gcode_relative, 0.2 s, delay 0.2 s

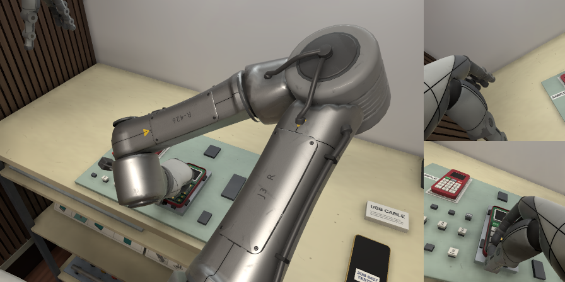R 477 -50 38, 13 22 -97, 95 -30 6, 0, tips 18 41 123, 19 61 124, 7 47 74, -11 45 66. L 595 263 323, 0 0 -100, -100 0 0, 104, tips 9 10 133, 25 -112 135, 7 -113 135, -11 -113 131. Camera 25 -299 628, 73 23 -65, 32 -95 2

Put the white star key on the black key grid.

T2 G91 G1 X0.0 Y0.1 Z0.0
